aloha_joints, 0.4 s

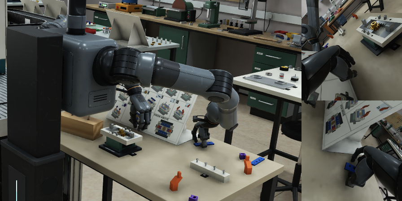R joints 65 60 -97 76 -45 26 119, 596 -162 0, 0 0 -100, 55 84 0, 19, tips 17 22 108, 26 71 109, 6 44 75, -13 40 67. L joints 77 64 -97 119 105 -32 -40, 445 60 46, 0 0 -100, 9 100 0, 19, tips 17 -29 123, 25 -64 125, 6 -64 125, -13 -41 67. Torso joints 705. Base. Camera -892 -1221 734, 71 64 -29, 69 -72 8
[1.348, 1.116, -1.693, 2.082, 1.830, -0.553, -0.703, 0.19, 0.017, -0.029, 0.123, 0.025, -0.064, 0.125, 0.006, -0.064, 0.125, -0.013, -0.041, 0.067, 1.136, 1.043, -1.691, 1.322, -0.792, 0.451, 2.071, 0.20, 0.017, 0.022, 0.108, 0.026, 0.071, 0.109, 0.006, 0.044, 0.075, -0.013, 0.040, 0.067, 0.705, 0.000, 0.000, 0.000]

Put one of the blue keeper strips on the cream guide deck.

[1.348, 1.115, -1.693, 2.081, 1.831, -0.553, -0.703, 0.20, 0.017, -0.029, 0.123, 0.025, -0.065, 0.125, 0.006, -0.064, 0.125, -0.013, -0.041, 0.067, 1.130, 1.038, -1.688, 1.315, -0.789, 0.450, 2.064, 0.13, 0.017, 0.027, 0.108, 0.026, 0.066, 0.109, 0.006, 0.044, 0.075, -0.013, 0.040, 0.067, 0.705, 0.000, 0.000, 0.000]
